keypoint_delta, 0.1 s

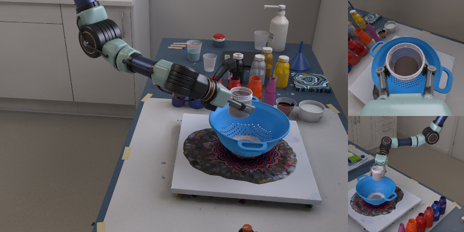R 204 575 1007, 79 50 35, 41 0 -91, 62. Base. Camera 795, 0 52 85, 100 -1 0

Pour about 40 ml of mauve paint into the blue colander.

R500500500504500491496500508 B500500500
